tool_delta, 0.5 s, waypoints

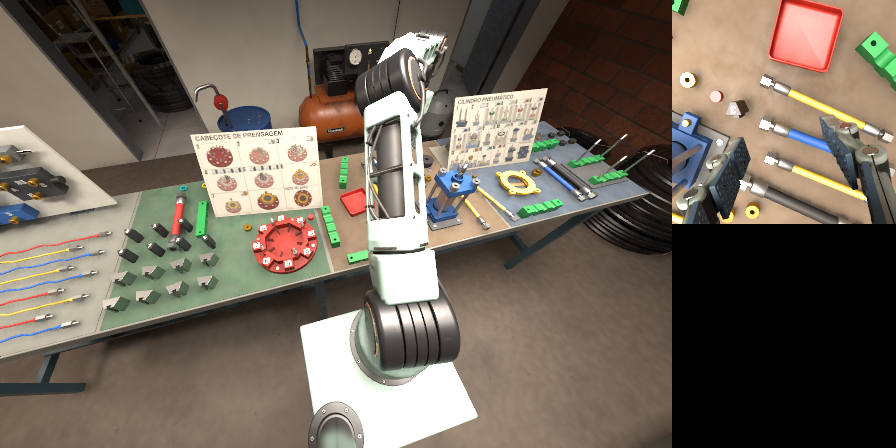R 213 484 665, -9 99 -13, -82 0 58, 71. Base. Camera 704, 0 82 58, 100 0 0

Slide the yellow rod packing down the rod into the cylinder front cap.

R500500500500500500500 B500516500
